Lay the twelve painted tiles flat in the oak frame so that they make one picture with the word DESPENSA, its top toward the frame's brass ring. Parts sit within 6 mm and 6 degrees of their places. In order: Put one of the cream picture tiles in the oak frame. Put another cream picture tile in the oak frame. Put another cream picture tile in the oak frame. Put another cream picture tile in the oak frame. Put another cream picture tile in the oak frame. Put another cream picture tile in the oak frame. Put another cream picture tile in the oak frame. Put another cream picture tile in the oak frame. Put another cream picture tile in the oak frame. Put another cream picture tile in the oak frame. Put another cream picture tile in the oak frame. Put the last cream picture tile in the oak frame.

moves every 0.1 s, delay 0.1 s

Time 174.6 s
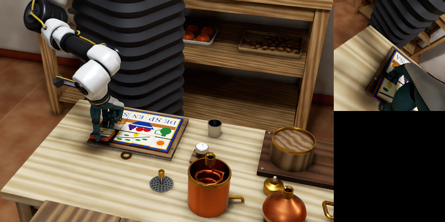C534 R458698511495598483528518594050t515513625i524579626m506579625r490543556l478542551e417632560

R501498501
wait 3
R501500500
R501501500
R501502500
R502503501
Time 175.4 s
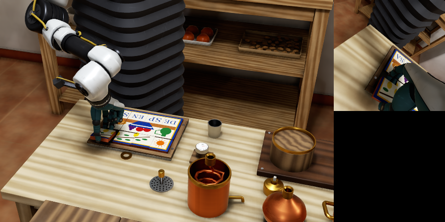C534 R459699511495598483528518594050t515513625i524579626m506579625r490543556l478542551e418632560

R502503500
R502503500
R501503500
R501504501
R501503501
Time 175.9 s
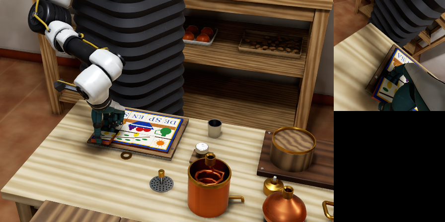C534 R459701510495598483528518594050t515513625i524579626m506579625r490543556l478542551e420633561

hold
R501499500
hold
Rt499512498m500494499
hold
Rt500509499i499495499m500496499
Rt500503500i500498500m500498500
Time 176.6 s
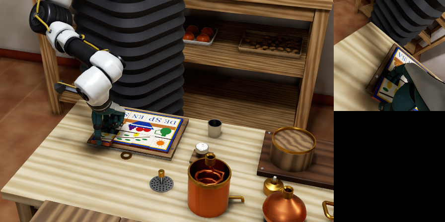C534 R459702510495598483528518594050t515513624i524579626m506579625r490543556l478542551e421634561

R501499500t500499500i500501500m500501500
R500499499t500497500i500503500m500503500
R500498499501500500500t500495500i500505500m500505500
R500498499504500499500t500495500i500507500m500506500r500498504l500500503
R499497499508500497500t500497500i500505500m500504500l500499503
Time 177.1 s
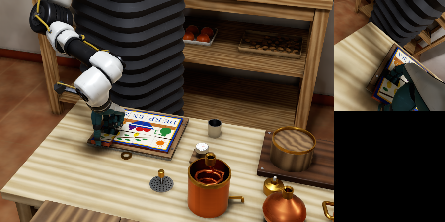C534 R459702510495599484528517594059t515509624i524583626m506583625r490543556l478542551e421634560

R498497498512500496500i500502500r500498507l501498506
R498496498514500496500t500501500r500499504l500499503
R499495498513500496500i500499500r500500504l500500503
R499495499511500497500r500500502l500500502
R500497502507500498500r500500502
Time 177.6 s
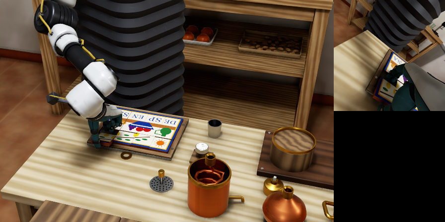C534 R458701509502600505529495596063t515508624i524586626m506586625r490541563l478540557e426631553

R502498507r500500502
R503499511l500500501
R503498513r500499501
R504499514
R504499513l501499501
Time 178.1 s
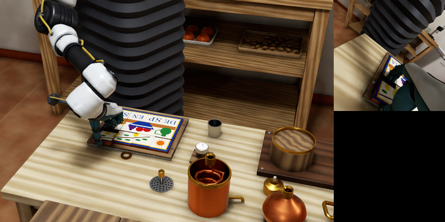C534 R459701513503600509529491595063t515508624i524586626m506586625r490540566l478540559e426631553

R504499511
R503498507
R502498504
hold
hold
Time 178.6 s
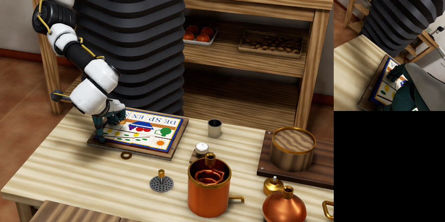C534 R461701517503600509529491595063t515508624i524586626m506586625r490540566l479539560e424632556

hold
R500496500
R500491499
R499481499
R498471499
R495462501
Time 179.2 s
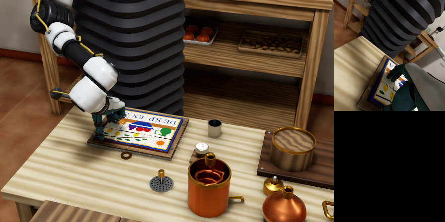C534 R461698517503600509529491595063t515508624i524586626m506586625r490540566l479539560e422631555

R490459502499500500500
R481463505498500501500
R472469507497500501500
R466478509497500501500
R463485509497500501500
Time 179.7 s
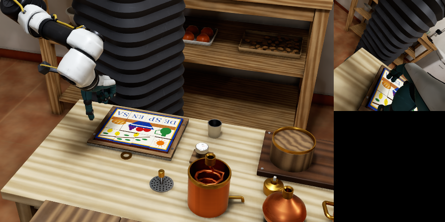C534 R453681518502600506529494596062t515508624i524586626m506586625r490540566l479539560e402617552

R465492509497500501500
R470495507497500501500
R480497505
R490498503499500500500
R497499502499500500500
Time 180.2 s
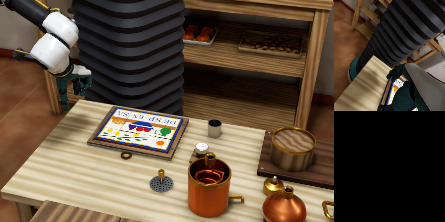C534 R437677521500600501529499596062t515508624i524586626m506586625r490540566l479539560e387588545

hold
R500498500
hold
hold
hold
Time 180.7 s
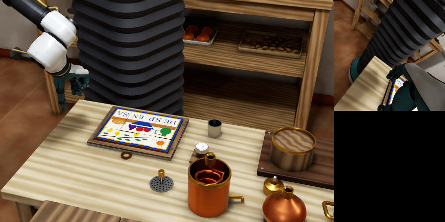C534 R436677521500600500529500596062t515508624i524586626m506586625r490540566l479539560e387584544

hold
hold
hold
hold
hold
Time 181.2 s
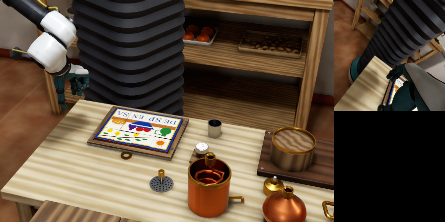C534 R436677521500600500529500596062t515508624i524586626m506586625r490540566l479539560e387585544

hold
hold
hold
hold
hold
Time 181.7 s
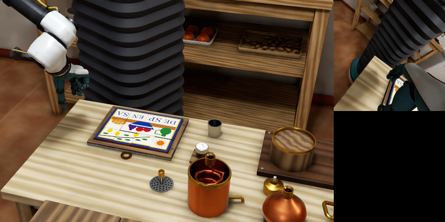C534 R436677521500600500529500596062t515508624i524586626m506586625r490540566l479539560e387585544

done
